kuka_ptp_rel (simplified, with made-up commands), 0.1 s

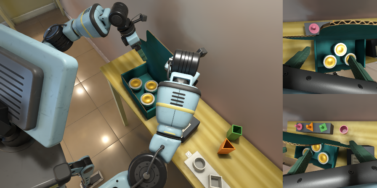R joints 131 8 -73 48 -89 85 -158, 688 -35 252, 31 35 -89, 38 -90 -22, 100. L joints 133 34 -82 71 96 -87 25, 655 210 220, 29 -22 -93, -26 -95 14, 100. Torso joints 386. Base. Camera 357 -354 814, 24 50 -83, 85 -52 -7

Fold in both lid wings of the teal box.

R: PTP_REL {A1 0.01, A2 -0.09, A3 -0.01, A4 -0.20, A5 0.00, A6 0.00, A7 -0.11}
L: PTP_REL {A1 0.08, A2 -0.11, A3 1.01, A4 -4.52, A5 1.44, A6 -0.36, A7 -6.40}
